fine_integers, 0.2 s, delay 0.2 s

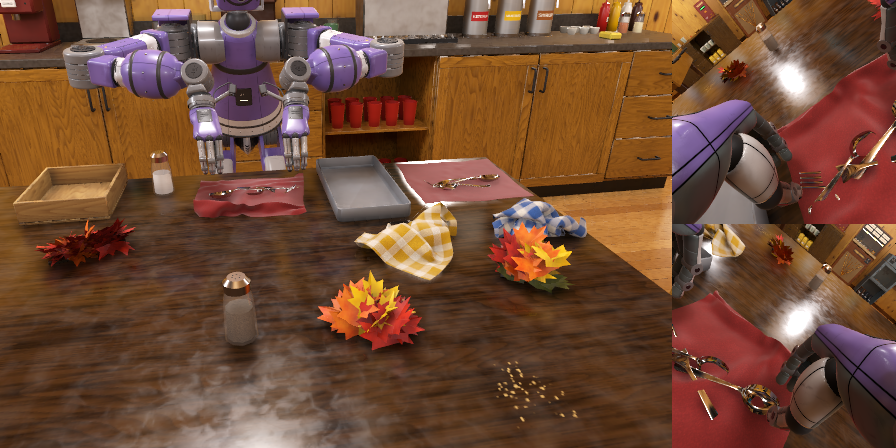R 538 -82 828, 2 1 -100, 99 10 2, 27, tips 15 26 124, 21 68 125, 4 68 125, -13 68 122. L 547 101 827, 2 -1 -100, -100 9 -2, 27, tips 15 -25 125, 21 -68 126, 4 -67 125, -12 -69 122. Base. Camera 1770 -12 1258, -88 16 -44, 18 98 0
53792,-8167,82847,21040,23236,321,2679,1516,2607,12406,2101,6785,12510,391,6787,12527,-1255,6798,12199,54713,10095,82737,-21078,23165,-248,2738,1545,-2518,12476,2061,-6765,12577,379,-6747,12530,-1244,-6866,12157,0,0,0

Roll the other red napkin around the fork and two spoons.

47596,-8908,81085,22011,22391,187,2721,1516,2518,12421,2092,6811,12526,393,6792,12524,-1253,6802,12196,48541,10130,80987,-22063,22331,-127,2787,1540,-2478,12430,2064,-6785,12508,381,-6773,12508,-1242,-6871,12154,7,12,2
